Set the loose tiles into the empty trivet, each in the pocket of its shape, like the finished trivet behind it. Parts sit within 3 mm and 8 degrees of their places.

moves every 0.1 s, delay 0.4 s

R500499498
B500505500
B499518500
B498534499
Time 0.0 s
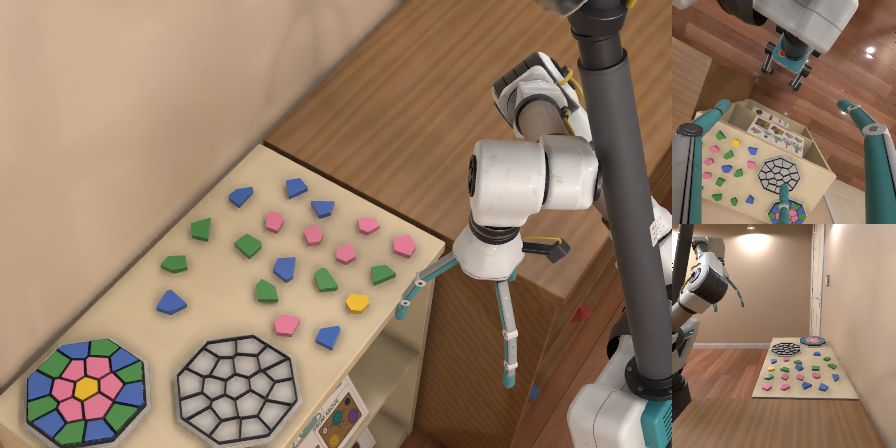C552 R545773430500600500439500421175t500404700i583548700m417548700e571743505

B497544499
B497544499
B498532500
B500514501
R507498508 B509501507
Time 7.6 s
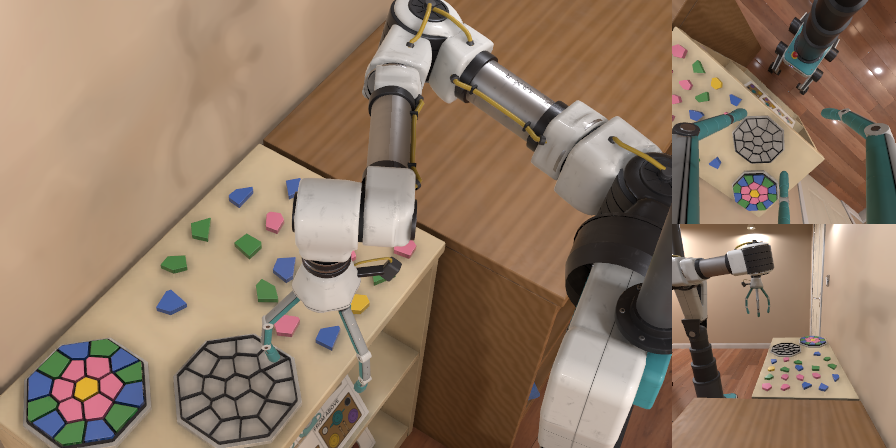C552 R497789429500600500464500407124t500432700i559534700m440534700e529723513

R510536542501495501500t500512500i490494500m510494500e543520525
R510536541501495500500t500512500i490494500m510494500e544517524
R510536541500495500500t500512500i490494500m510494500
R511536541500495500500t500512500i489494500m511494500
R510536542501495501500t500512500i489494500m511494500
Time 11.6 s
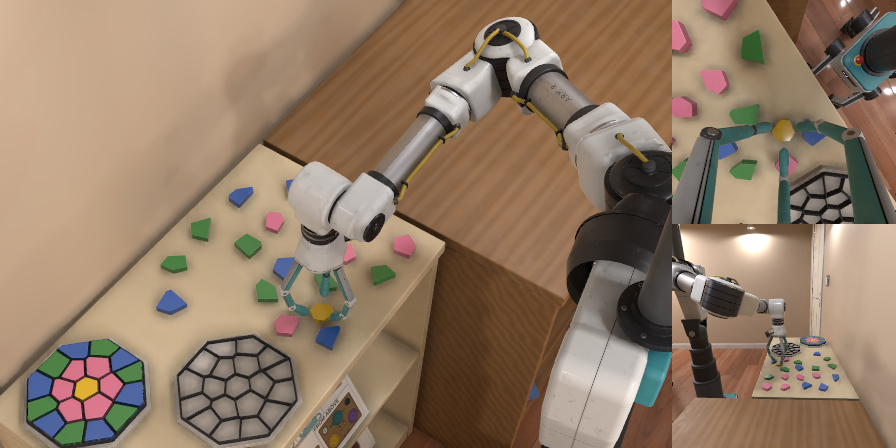C552 R494845483500600500481500402043t500472700i524514700m476514700e567752535

R502510499
R501509499t500503500i497498500m503498500
R501506498t500505500i496497500m505497500
R500503498t500505500i496497500
Rt500505500i495497500m505497500
Rt500502499i498499499m502499499
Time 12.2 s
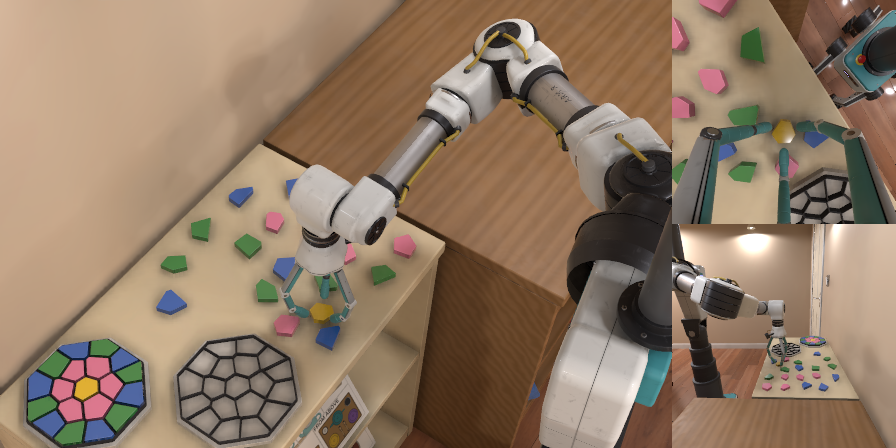C552 R494847484500600500482500402043t500472700i524514700m476514700e567753535

Rt500506498i493496497m507496497
Rt500510497i488493496m512493496
hold
R500498499m512493496
R500493498500502500500i488493496m512492496
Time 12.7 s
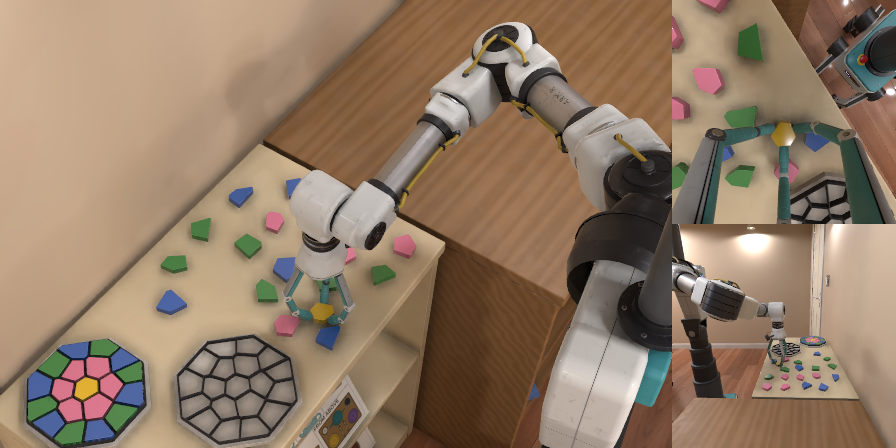C552 R494849483500600500482500402032t500478700i519511700m481511700e567754535

R498486496500505500500t500509497
R493481491500514500500t500510497
R488480486500524500500i487493496m513492496
R482484479500535500500e478500492
R478489476500543499500
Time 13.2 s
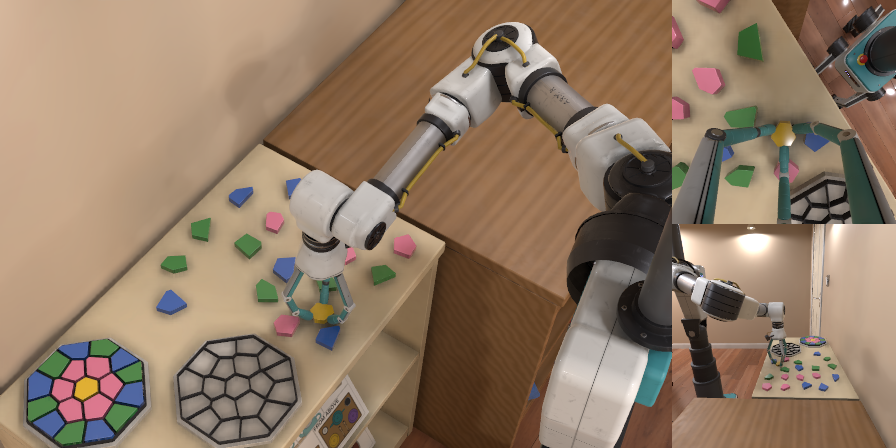C552 R494849483500600500482500402029t500479699i518510699m482511699e567754535

R475494472500548500500
R473496472500551500500
R474498471500551500500
R474498471500551500500e472513480
R474499471500551500500e473512479
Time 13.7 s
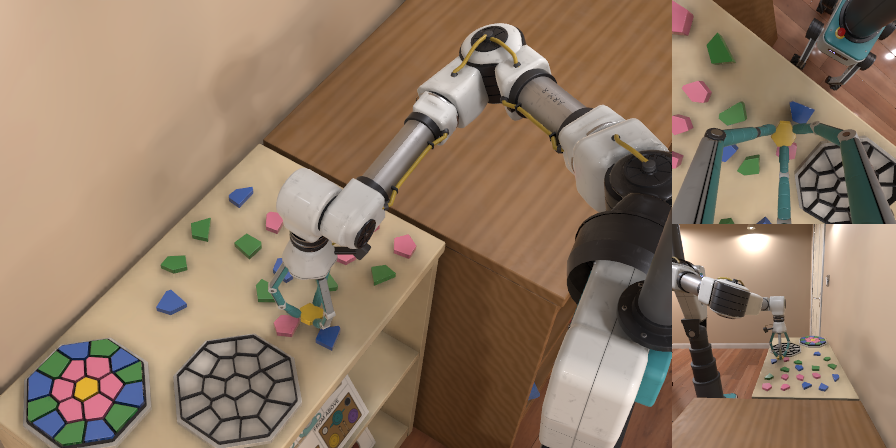C552 R489842477500600500447500415029t500479699i518511699m482511699e560754532

R474499471500552501500e474512478
R474499472500552501500e475513477
R474499472500551501500
R475500472500551500500
R475501472500549500500
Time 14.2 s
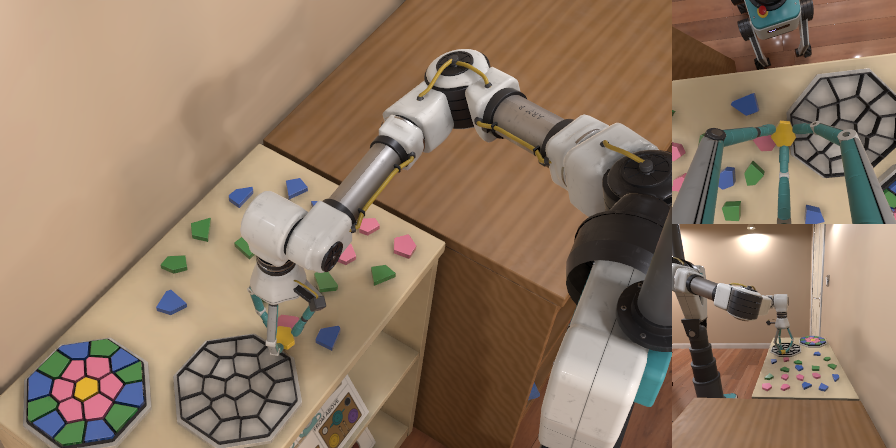C552 R477841465501600500403501475029t500479699i518511699m482511699e547759524

R478502475501544500500
R482503479501537501500
R488502485501526501500e489506486
R493501491500515501500
R497500496500507501500i488492496
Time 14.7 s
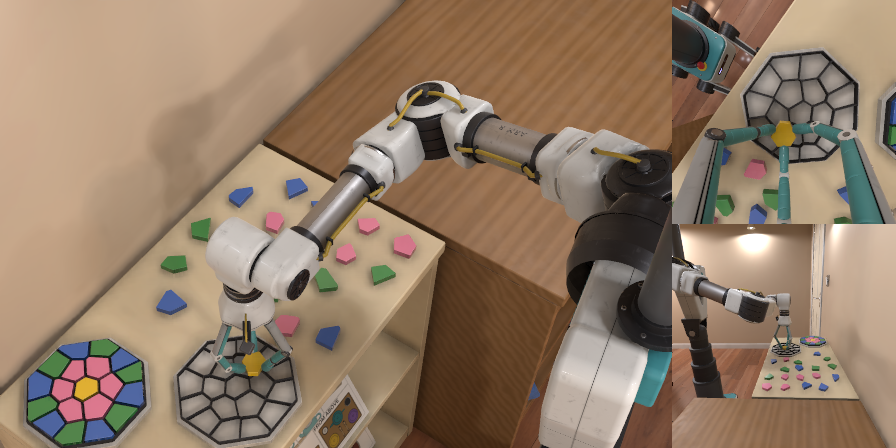C552 R466842453501600500413501549029t500479699i518511699m482511699e536765512

hold
hold
hold
R501502499500500500500
R501504499499501500500
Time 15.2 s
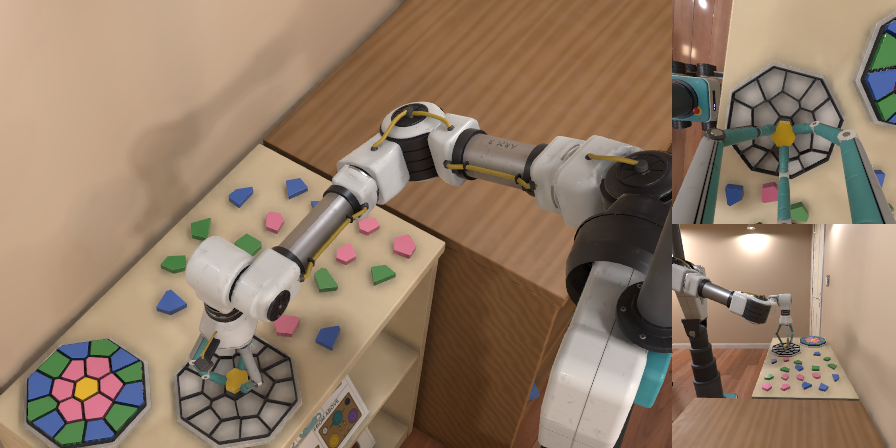C552 R461843447500600500437500578029t500479699i518511699m482511699e531768506

R501505499
R501504499500502500500t500507498i490494497m510493497
Rt500502499i497498499m503498499
R500501499t500499500i501500500m499500500
R500500499500500500500t500499500i501501500m499501500
